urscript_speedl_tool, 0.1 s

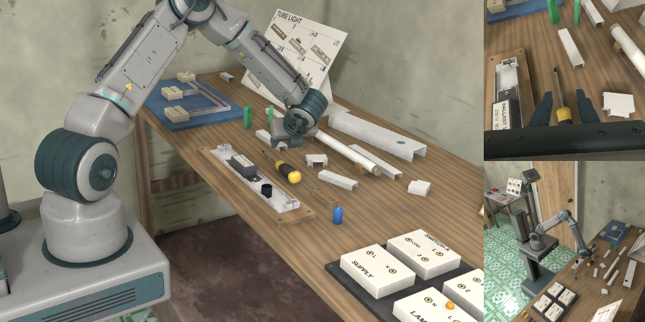R 110 603 1336, -18 70 69, 97 1 25, 36. Base. Camera 1528, 0 44 90, 100 -1 0

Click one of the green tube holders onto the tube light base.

speedl(in_tool([0.221, -0.045, 0.131, -0.57, -0.15, 0.57]), a=5)
rq_move(172)
set_base([0.000, 0.000, 0.00])
